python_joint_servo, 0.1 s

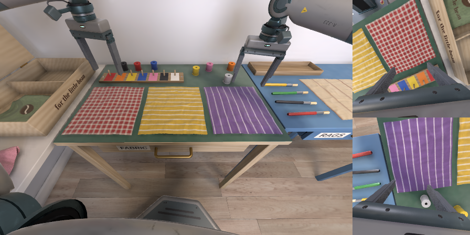R joints 106 38 -92 89 -78 98 -120, 652 -242 871, 0 0 -100, 16 99 0, 110. L joints 123 52 -108 97 111 -96 33, 588 352 922, 0 0 -100, 17 99 0, 110. Torso joints 471. Base. Camera 132 10 1193, 64 8 -76, 12 -99 0
right.servo_j([1.844, 0.671, -1.614, 1.550, -1.361, 1.703, -2.090])
right.gripper.move(0.110)
left.servo_j([2.150, 0.900, -1.891, 1.688, 1.933, -1.674, 0.579])
left.gripper.move(0.110)
torso.move(0.471)
base.move(0.000, 0.000, 0.000)

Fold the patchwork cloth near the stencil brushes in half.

right.servo_j([1.855, 0.699, -1.623, 1.592, -1.351, 1.698, -1.919])
right.gripper.move(0.105)
left.servo_j([2.138, 0.821, -1.874, 1.746, 1.961, -1.629, 0.551])
left.gripper.move(0.105)
